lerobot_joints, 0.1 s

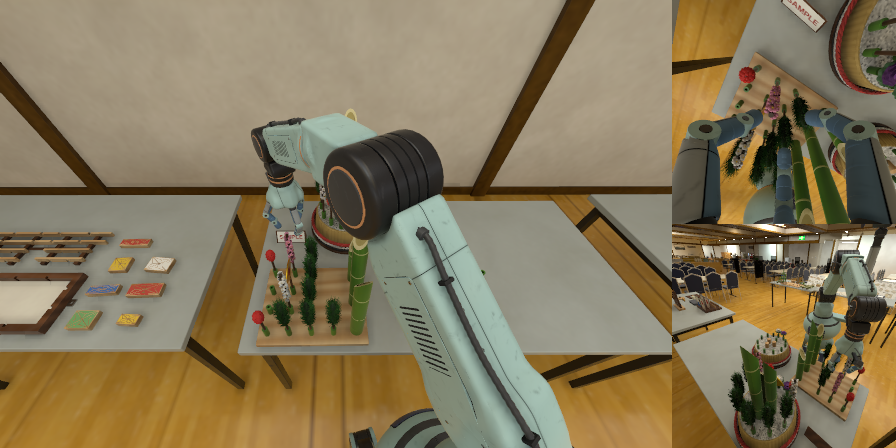R joints -24 42 66 -3 69 121, 556 247 287, -4 -2 -100, -10 -100 2, 55, tips 0 -36 146, 31 18 146, -31 18 146. Torso joints 305. Base. Camera 48 197 817, 67 -11 -73, -16 -99 0
{"j1.pos": -24.1, "j2.pos": 41.8, "j3.pos": 66.4, "j4.pos": -2.7, "j5.pos": 68.9, "j6.pos": 120.5, "grip.pos": 39, "thumb_x.pos": 0.0, "thumb_y.pos": -35.9, "thumb_z.pos": 146.3, "index_x.pos": 30.7, "index_y.pos": 17.9, "index_z.pos": 146.4, "middle_x.pos": -30.6, "middle_y.pos": 17.8, "middle_z.pos": 146.2, "t1.pos": 304.9, "forward.pos": 0.0, "left.pos": 0.0, "turn_left.pos": 0.0}

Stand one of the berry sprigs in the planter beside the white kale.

{"j1.pos": -27.9, "j2.pos": 46.6, "j3.pos": 60.7, "j4.pos": -3.1, "j5.pos": 68.9, "j6.pos": 124.5, "grip.pos": 39, "thumb_x.pos": 0.0, "thumb_y.pos": -35.9, "thumb_z.pos": 146.3, "index_x.pos": 30.2, "index_y.pos": 17.9, "index_z.pos": 146.2, "middle_x.pos": -30.6, "middle_y.pos": 17.9, "middle_z.pos": 146.1, "t1.pos": 304.9, "forward.pos": 0.0, "left.pos": 0.0, "turn_left.pos": 0.0}
